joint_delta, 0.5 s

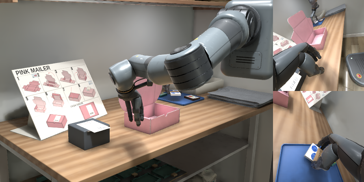R joints 19 71 -29 72 106 -50 -54, 552 -509 856, -1 -1 -100, 80 60 -1, 53, tips 17 11 124, 27 81 124, 6 81 124, -16 80 121. L joints 1 75 -22 131 90 -53 -26, 392 202 913, -17 -8 -98, -42 91 0, 31, tips 17 -23 124, 26 -71 125, 6 -71 125, -15 -71 121. Torso joints 716. Base. Camera -160 1202 1292, 48 -85 -23, -87 -49 1

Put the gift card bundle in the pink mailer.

R361647518802524602579485t500511499i499493499m500497499r500497500 L499501502501501500500499t500500500i500500500m500500500r500500500 T499
